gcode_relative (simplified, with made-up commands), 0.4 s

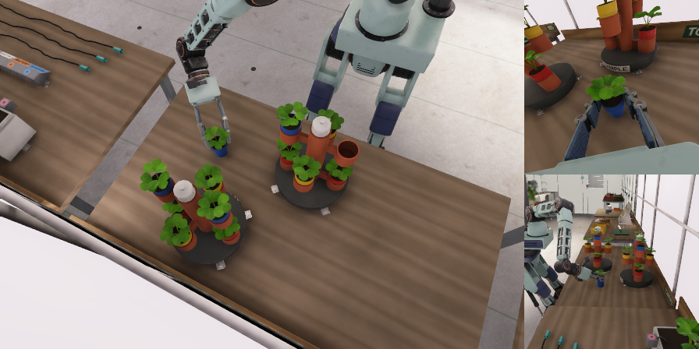R 477 -333 63, 66 56 -50, 65 -76 0, 48. Base. Camera 879 36 949, -36 -20 -91, -40 91 -5

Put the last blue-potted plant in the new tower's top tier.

G91 G1 X-0.2 Y-0.4 Z7.9 A0.0 B0.1 C-0.4 S46.1
